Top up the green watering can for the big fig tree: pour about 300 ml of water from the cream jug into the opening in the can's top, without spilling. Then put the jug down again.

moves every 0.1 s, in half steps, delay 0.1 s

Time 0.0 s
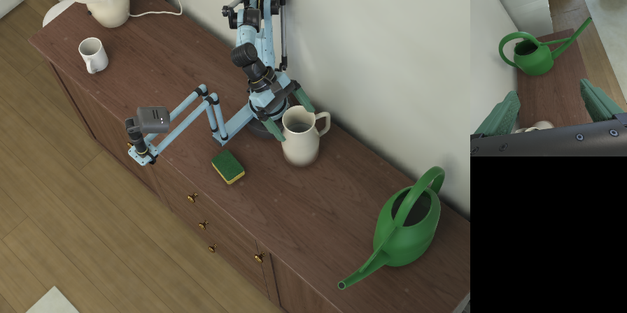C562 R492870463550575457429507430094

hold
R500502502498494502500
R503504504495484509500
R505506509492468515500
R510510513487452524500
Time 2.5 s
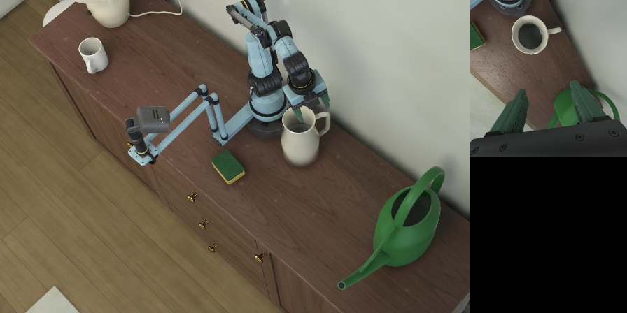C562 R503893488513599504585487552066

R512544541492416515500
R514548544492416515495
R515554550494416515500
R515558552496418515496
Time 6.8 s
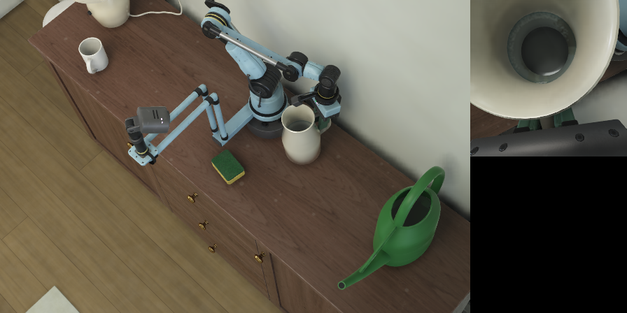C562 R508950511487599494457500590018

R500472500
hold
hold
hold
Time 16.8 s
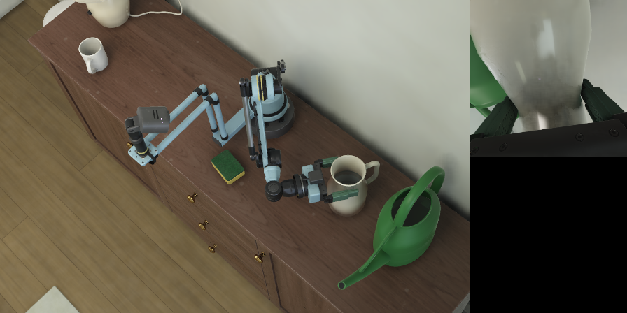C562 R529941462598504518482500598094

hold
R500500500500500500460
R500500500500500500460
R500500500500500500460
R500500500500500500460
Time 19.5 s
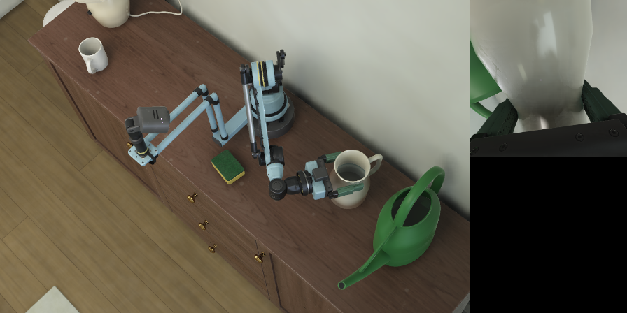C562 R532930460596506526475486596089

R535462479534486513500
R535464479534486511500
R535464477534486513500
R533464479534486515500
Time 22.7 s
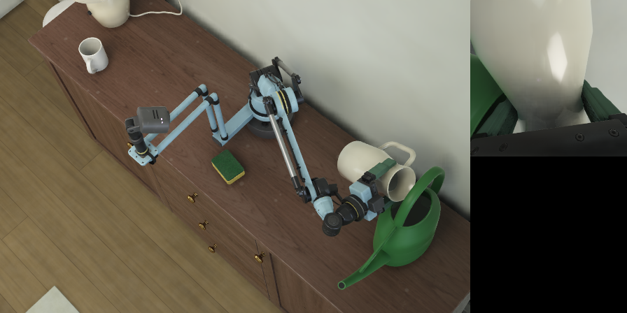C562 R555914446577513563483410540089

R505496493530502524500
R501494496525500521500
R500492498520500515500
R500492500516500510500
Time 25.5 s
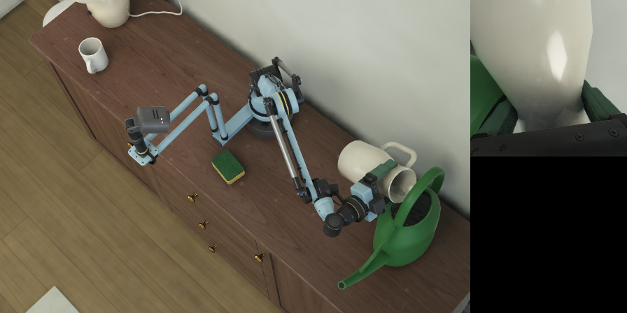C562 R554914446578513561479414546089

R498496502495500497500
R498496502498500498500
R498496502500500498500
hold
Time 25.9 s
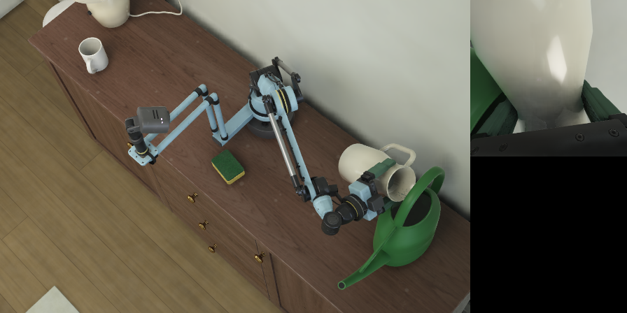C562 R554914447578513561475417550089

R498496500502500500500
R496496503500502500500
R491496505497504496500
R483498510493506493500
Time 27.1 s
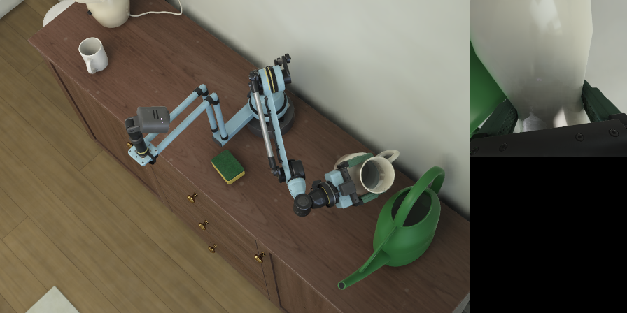C562 R540924455592510539470453583089

R461534524470514484500
R461532522470514484500
R463530521470514486500
R468526519470514488500
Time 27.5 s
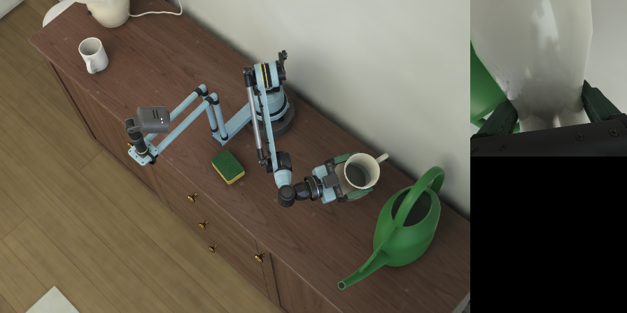C562 R534930459595508529474473593089

R476524513472514488500
R481522511476512489500
R485522506479510493500
R489522506485506496500
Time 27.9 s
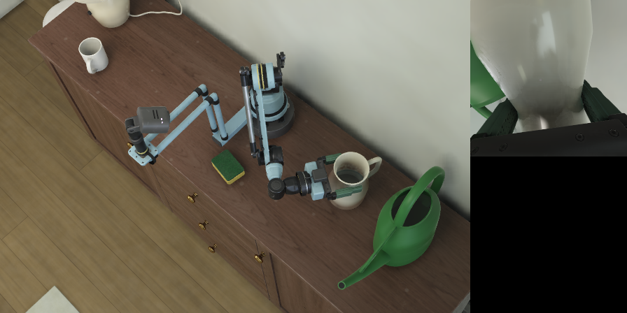C562 R530935462598506519481493598089

R494522503494504497500
R498514502
hold
hold
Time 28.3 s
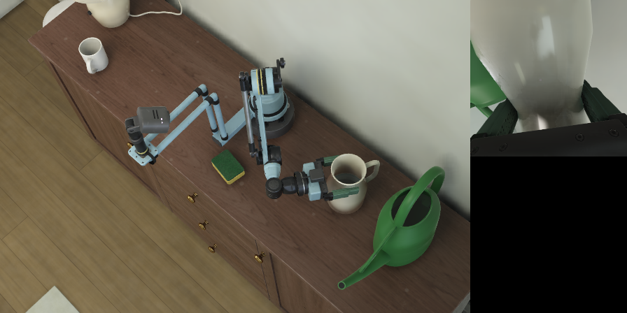C562 R529939462598506517483496599089

R500496500498500498500
R500496500497500496500
R500496500497500496500
hold
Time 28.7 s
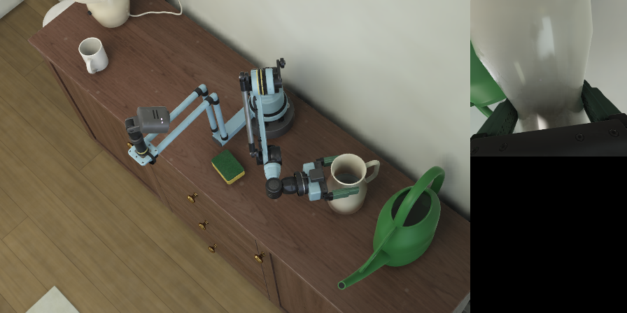C562 R529939462598505517483498599089

R498496500500500498500
hold
R500496500500500498500
R500500500
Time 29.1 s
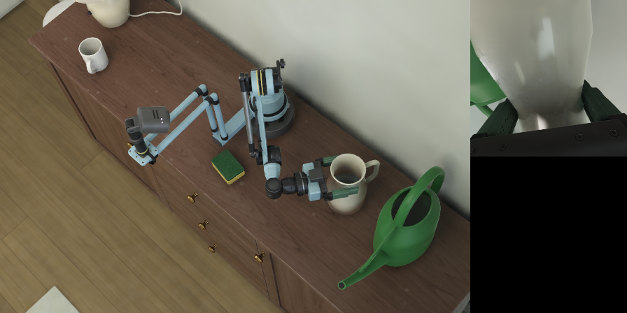C562 R529939462598505517483498599089

R500506500498498498500
R500510500497498496500
R500510500497498496500
R500508502500498498500
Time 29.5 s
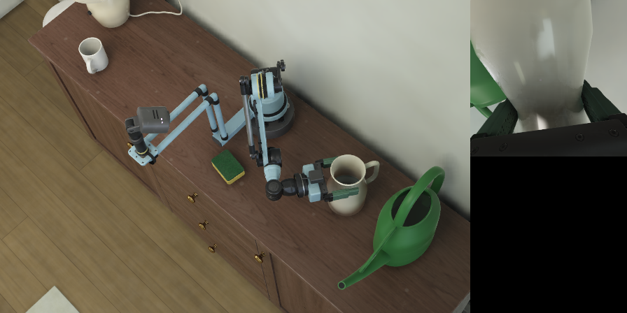C562 R529941462598504518482500598089

hold
R500504500500498500510
hold
hold
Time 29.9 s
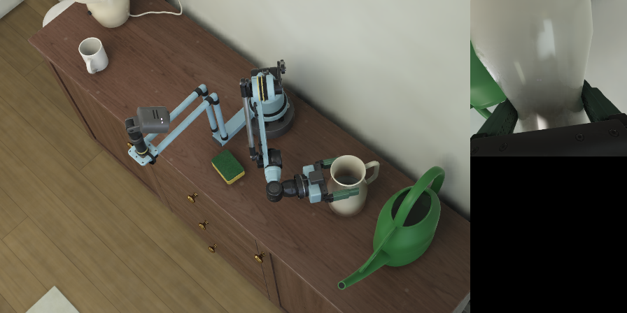C562 R529941462598503519481500598089

hold
hold
hold
hold
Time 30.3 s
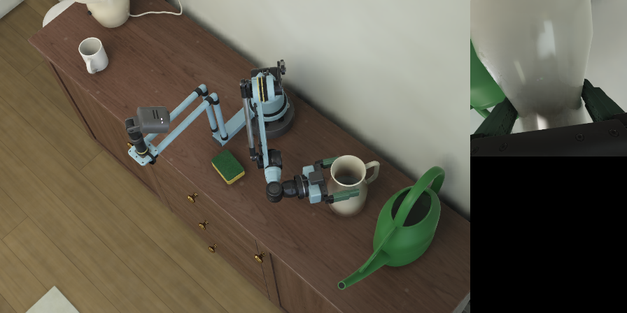C562 R529941462598503519481500598094

hold
R492500499
R479500497
R463498493
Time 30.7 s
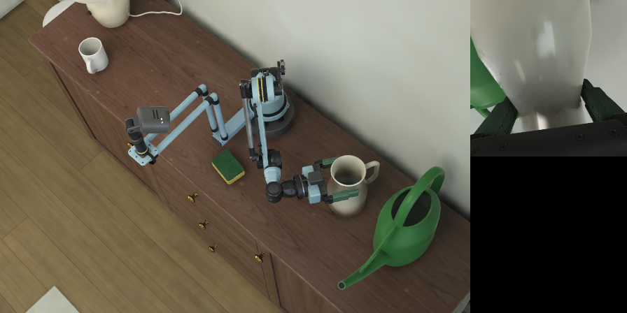C562 R527941462598503519481500598094

R450496489
R438492487
R429488486
R438478487
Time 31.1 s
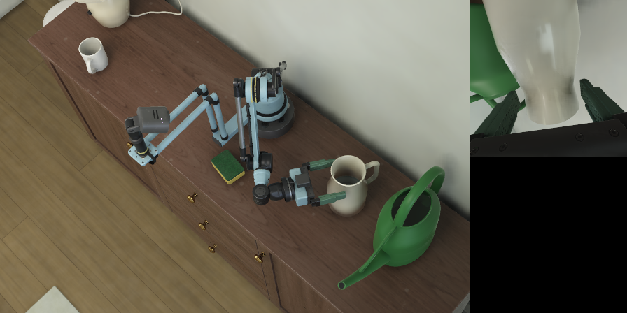C562 R516940460598503519481500598094

R452472491
R471472494
R484480498
R494488499
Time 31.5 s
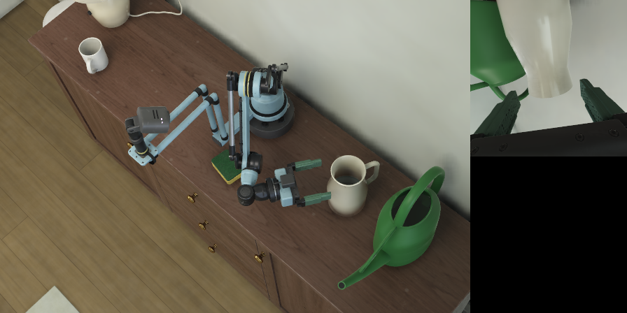C562 R509935458598504519481500598094

hold
hold
hold
hold
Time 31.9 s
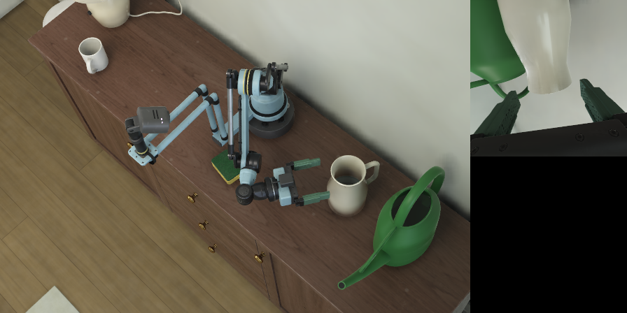C562 R509935458598503519481500598094

hold
hold
hold
hold
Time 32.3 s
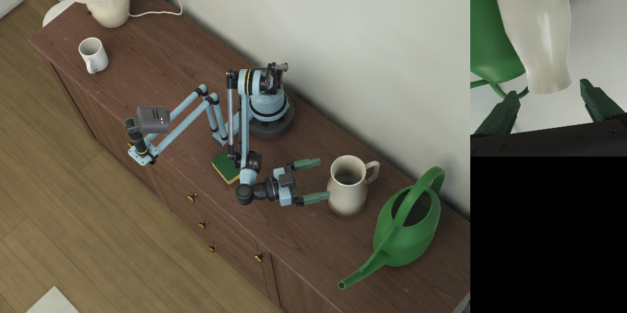C562 R509935458598503519481500598094

hold
hold
hold
hold
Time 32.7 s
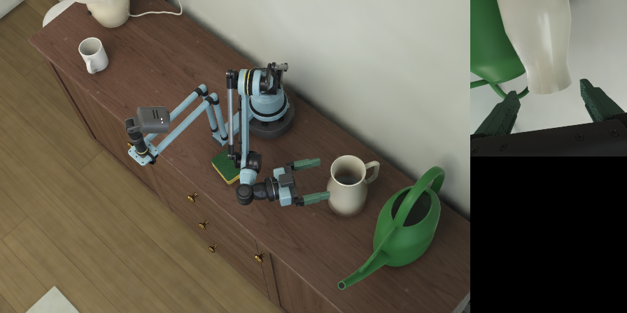C562 R509935458598503519481500598094

hold
hold
hold
hold
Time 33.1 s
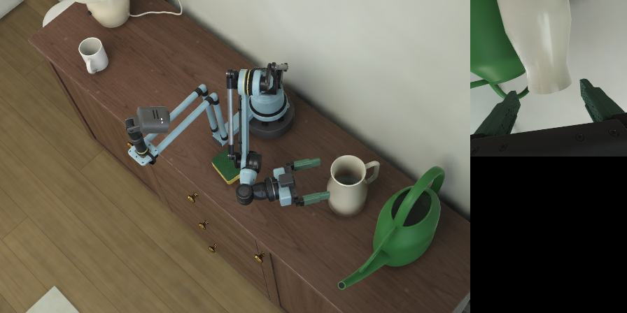C562 R509935458598503519481500598094

done
